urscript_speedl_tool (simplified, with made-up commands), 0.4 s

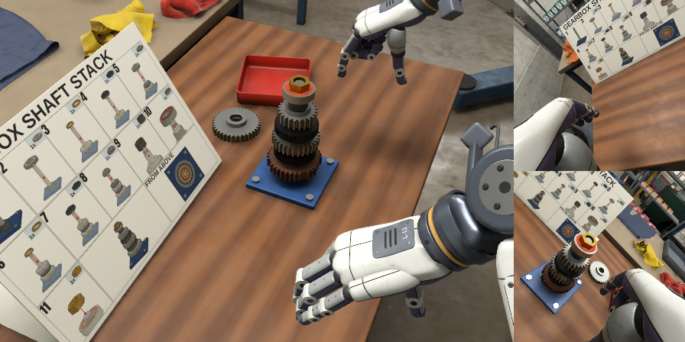R 191 511 779, 0 100 0, -98 0 22, 58, tips 15 -4 125, 16 95 125, 6 43 74, -10 40 66, -21 39 59. L 113 506 336, 0 100 0, 99 0 -16, 96, tips 15 12 123, 21 -106 124, 4 -106 125, -13 -107 122, -28 -104 102. Base. Camera 1435, 0 69 73, 100 0 0

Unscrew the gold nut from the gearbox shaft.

right: speedl(in_tool([0.078, 0.100, -0.063, 0.00, 0.01, 0.67]), a=5)
right: rq_move(163)
right: set_thumb([0.000, 0.031, 0.000])
right: set_index([0.000, -0.045, 0.001])
right: set_middle([0.000, 0.000, 0.000])
right: set_ring([0.000, 0.000, 0.000])
right: set_little([0.000, 0.000, 0.000])
left: speedl(in_tool([0.000, 0.000, 0.000, 0.00, 0.00, 0.00]), a=5)
left: rq_move(0)
left: set_thumb([0.000, 0.000, 0.000])
left: set_index([0.000, 0.000, 0.000])
left: set_middle([0.000, 0.000, 0.000])
left: set_ring([0.000, 0.000, 0.000])
left: set_little([0.000, 0.000, 0.000])
set_base([0.000, 0.000, 0.000])
